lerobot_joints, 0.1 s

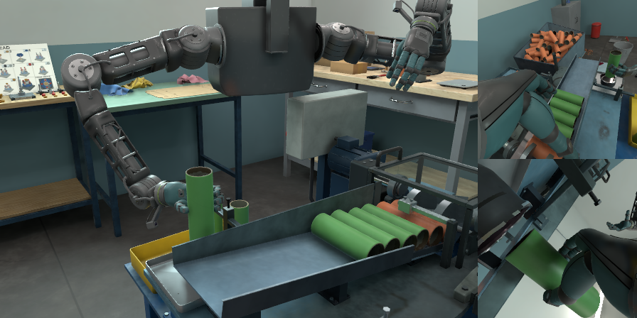R joints 42 81 -101 107 66 62 -105, 455 -349 328, 97 -6 22, 6 100 -1, 53, tips 15 12 124, 21 80 125, 5 81 125, -12 81 121. L joints 55 68 -32 126 101 -77 29, 411 185 579, -25 -32 -91, -84 54 4, 96, tips 15 12 123, 21 -106 124, 4 -106 125, -13 -107 122. Torso joints 305. Base. Camera 1273 -561 739, -88 33 -33, 35 94 -1
{"right_j1.pos": 42.1, "right_j2.pos": 81.3, "right_j3.pos": -101.2, "right_j4.pos": 106.9, "right_j5.pos": 65.8, "right_j6.pos": 61.8, "right_j7.pos": -104.7, "right_grip.pos": 55, "right_thumb_x.pos": 15.1, "right_thumb_y.pos": 12.1, "right_thumb_z.pos": 124.3, "right_index_x.pos": 21.0, "right_index_y.pos": 79.9, "right_index_z.pos": 125.1, "right_middle_x.pos": 4.6, "right_middle_y.pos": 80.9, "right_middle_z.pos": 125.3, "right_ring_x.pos": -12.3, "right_ring_y.pos": 80.8, "right_ring_z.pos": 121.1, "left_j1.pos": 55.1, "left_j2.pos": 68.5, "left_j3.pos": -32.2, "left_j4.pos": 126.2, "left_j5.pos": 101.2, "left_j6.pos": -76.5, "left_j7.pos": 29.0, "left_grip.pos": 100, "left_thumb_x.pos": 15.1, "left_thumb_y.pos": 12.0, "left_thumb_z.pos": 123.1, "left_index_x.pos": 21.1, "left_index_y.pos": -105.7, "left_index_z.pos": 124.2, "left_middle_x.pos": 4.0, "left_middle_y.pos": -106.3, "left_middle_z.pos": 125.3, "left_ring_x.pos": -12.5, "left_ring_y.pos": -106.8, "left_ring_z.pos": 121.6, "t1.pos": 304.6, "forward.pos": 0.0, "left.pos": 0.0, "turn_left.pos": 0.0}

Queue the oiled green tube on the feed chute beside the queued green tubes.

{"right_j1.pos": 44.8, "right_j2.pos": 83.2, "right_j3.pos": -100.4, "right_j4.pos": 107.0, "right_j5.pos": 59.5, "right_j6.pos": 58.0, "right_j7.pos": -93.8, "right_grip.pos": 40, "right_thumb_x.pos": 15.4, "right_thumb_y.pos": 27.2, "right_thumb_z.pos": 123.1, "right_index_x.pos": 21.1, "right_index_y.pos": 71.8, "right_index_z.pos": 124.6, "right_middle_x.pos": 4.1, "right_middle_y.pos": 76.2, "right_middle_z.pos": 124.1, "right_ring_x.pos": -12.4, "right_ring_y.pos": 79.4, "right_ring_z.pos": 121.3, "left_j1.pos": 55.2, "left_j2.pos": 68.3, "left_j3.pos": -32.2, "left_j4.pos": 126.2, "left_j5.pos": 101.1, "left_j6.pos": -76.5, "left_j7.pos": 29.0, "left_grip.pos": 100, "left_thumb_x.pos": 15.1, "left_thumb_y.pos": 12.0, "left_thumb_z.pos": 123.1, "left_index_x.pos": 21.1, "left_index_y.pos": -105.7, "left_index_z.pos": 124.2, "left_middle_x.pos": 4.0, "left_middle_y.pos": -106.3, "left_middle_z.pos": 125.3, "left_ring_x.pos": -12.5, "left_ring_y.pos": -106.8, "left_ring_z.pos": 121.6, "t1.pos": 304.7, "forward.pos": 0.0, "left.pos": 0.0, "turn_left.pos": 0.0}
